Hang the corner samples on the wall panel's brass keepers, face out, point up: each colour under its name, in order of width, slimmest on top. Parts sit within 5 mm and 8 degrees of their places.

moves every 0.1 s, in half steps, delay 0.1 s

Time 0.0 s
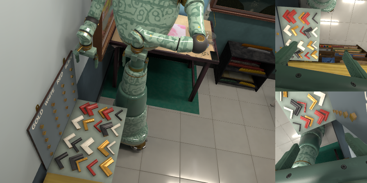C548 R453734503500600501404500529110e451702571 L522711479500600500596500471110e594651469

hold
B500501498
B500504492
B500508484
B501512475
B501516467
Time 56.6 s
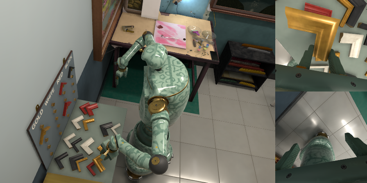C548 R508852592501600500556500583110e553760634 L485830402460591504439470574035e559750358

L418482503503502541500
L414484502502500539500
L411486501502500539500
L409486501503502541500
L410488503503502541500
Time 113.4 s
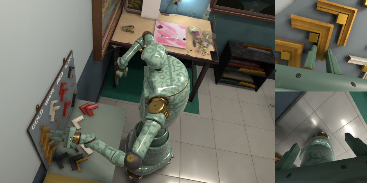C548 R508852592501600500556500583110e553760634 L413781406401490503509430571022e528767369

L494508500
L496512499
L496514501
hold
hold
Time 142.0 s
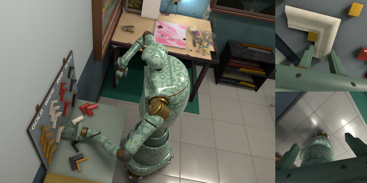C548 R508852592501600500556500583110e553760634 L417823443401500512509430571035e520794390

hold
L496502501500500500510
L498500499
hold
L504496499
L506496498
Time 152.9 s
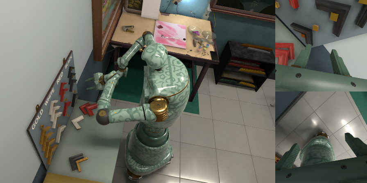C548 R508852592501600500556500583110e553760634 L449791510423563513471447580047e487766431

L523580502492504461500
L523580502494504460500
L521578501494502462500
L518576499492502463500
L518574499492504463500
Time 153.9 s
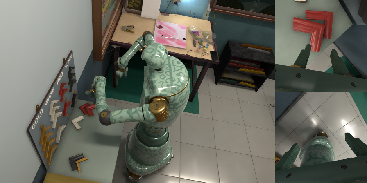C548 R508852592501600500556500583110e553760634 L459830510484599503452489587047e490776439

L514532498494502470500
L508524498494502479500
L504512499
L502504499499500498500
hold
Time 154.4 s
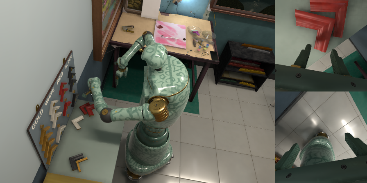C548 R508852592501600500556500583110e553760634 L461836510500600500452500588047e491778443

hold
L501514502
L503532503500498500500
L502540501
L502538499
L502532499
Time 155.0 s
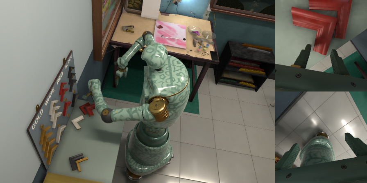C548 R508852592501600500556500583110e553760634 L462842510500600500452500587047e493782445

L500522500
L500510500
hold
hold
L500498500500500500460
L500498500500500500460
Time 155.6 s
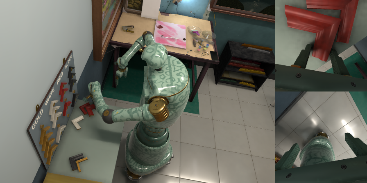C548 R508852592501600500556500583110e553760634 L462847510500600500452500588047e494783446

L500498500500500500460
L502500499500500500490
L502498499500500500490
L502492499500500500490
L499482498501500502500
L498466499502498508500
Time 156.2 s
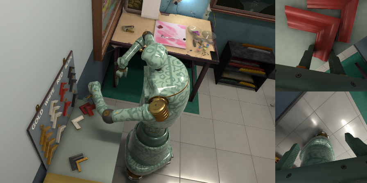C548 R508852592501600500556500583110e553760634 L462846510500600500452500588035e493783445

L495456495504498514500
L490454492504498524500
L487458489507498533500
L483464484508498537500
L480468478508496537500
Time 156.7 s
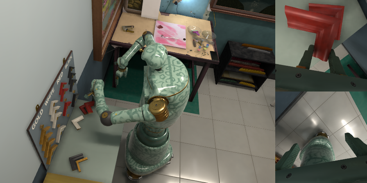C548 R508852592501600500556500583110e553760634 L459836509483598504451488587035e491780438

L476472473508496537500
L475476469506496538500
L472480466506496538500
L471482462508498537500
L471484460508498539500
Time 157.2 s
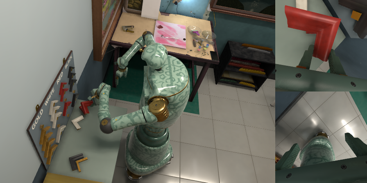C548 R508852592501600500556500583110e553760634 L453829502450586509457466583035e493780425

L470486458508496539500
L468486459508496539500
L468488459506496538500
L468488459506496538500
L470490458508496539500
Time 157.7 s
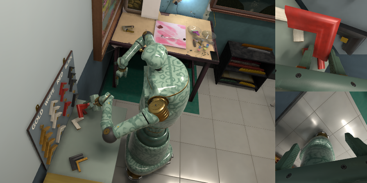C548 R508852592501600500556500583110e553760634 L444825491423563513470447579035e498784412

L471488460508498539500
L472490464506498540500e516508475
L471488468506496540500
L472486472508496539500
L475484476508496539500
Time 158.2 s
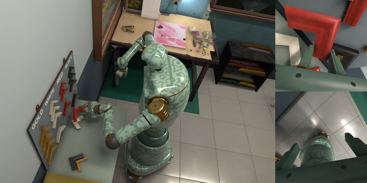C548 R508852592501600500556500583110e553760634 L436822480405528514492433574035e504788404

L476484481508496537500
L480490489506498530500
L482494494504498522500
L491496498501498512500
hold
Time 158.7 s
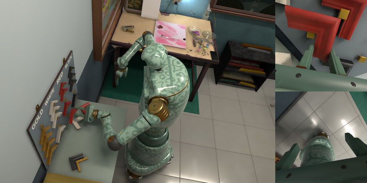C548 R508852592501600500556500583110e553760634 L430820477401501513509429570035e506792406

L500498500501500502500
hold
hold
L480502503498500499500
L458506505496500499500e478486520
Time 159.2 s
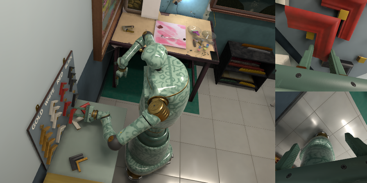C548 R508852592501600500556500583110e553760634 L430820477401499513509429570035e506792406

L456506505
L468504504
L484506502
L494510502
L496514499
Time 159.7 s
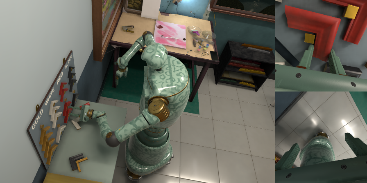C548 R508852592501600500556500583110e553760634 L422821478401500513509430571035e502790411

L496512499
L496506499
hold
hold
L498502499499500498510
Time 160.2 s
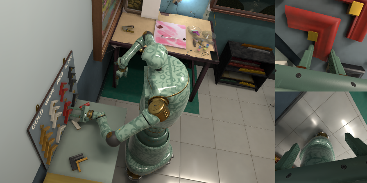C548 R508852592501600500556500583110e553760634 L422823478401500513509431571035e503791412

L500500500
L500498500500500500500
L506496500
L512496499
L520498497
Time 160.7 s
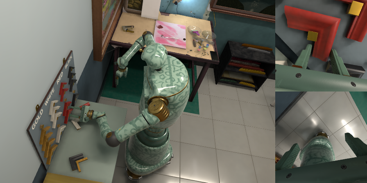C548 R508852592501600500556500583110e553760634 L423823478401500513509431571045e503791411

L532500496498500494500
L545502492496502486500
L548506485495502474500e510482460
L545508476493502467478e506470453
L540508464492504463500
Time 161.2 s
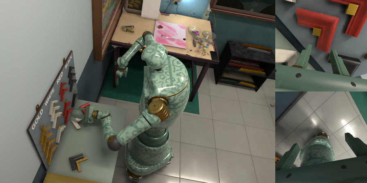C548 R508852592501600500556500583110e553760634 L432824476402514514500432573045e505790405

L537510451492504463500
L534510439492504461500
L531508430492504461500
L529508422492504461500
L527510416492502461500e527430437
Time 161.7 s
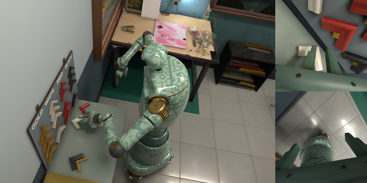C548 R508852592501600500556500583110e553760634 L442827458415551514479443579023e511775385

L526510410492502461500e530428442
L522508405494504460500
L520508404494504460500
L520508404492502461500
L520508406492502461500
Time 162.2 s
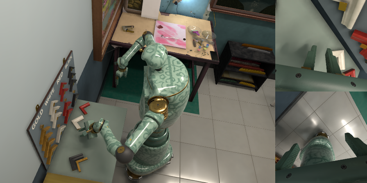C548 R508852592501600500556500583110e553760634 L447829436436576512465457583023e518761374

L519510408492504461500
L518510412492504461500
L517510417492502461500
L520510426492502461500
L520510437492504461500
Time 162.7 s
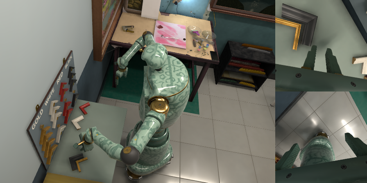C548 R508852592501600500556500583110e553760634 L452832411469595506455480587023e524751369

L523512448492504461500
L522510459492504463500
L519512476494502470500e470492518
L513512488494502479500
L507508496497502488500
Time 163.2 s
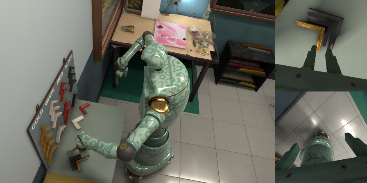C548 R508852592501600500556500583110e553760634 L457835401498600500454499589023e518749372

hold
hold
hold
L519514507
L535528514
L527536509
